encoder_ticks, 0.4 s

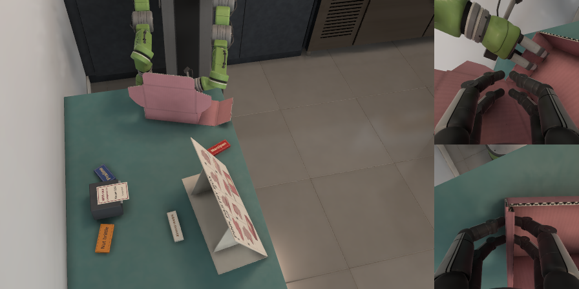R joints -11 -3 57 55 53 -137 -25, 523 -102 34, 0 3 -100, 2 100 3, 3, tips 18 -7 141, 18 12 143, -18 12 143, -18 -7 141. L joints 2 10 36 53 104 -111 -20, 582 -22 129, 7 -93 -37, -45 30 -84, 6, tips 18 11 146, 18 -11 147, -18 -11 147, -18 11 147. Torso joints 661. Base. Camera 1804 252 1428, -60 -1 -80, -8 100 4
1922,2010,2692,2668,2657,493,1759,3,18,-7,141,18,12,143,-18,12,143,-18,-7,141,2065,2161,2459,2652,3229,791,1826,6,18,11,146,18,-11,147,-18,-11,147,-18,11,147,661,0,0,2048

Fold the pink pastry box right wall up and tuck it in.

1924,2011,2690,2668,2659,495,1757,0,18,5,135,18,-16,125,-18,-18,123,-18,13,132,1952,2175,2407,2724,3064,934,1531,6,18,11,147,18,-11,147,-18,-11,147,-18,12,147,661,0,0,2048
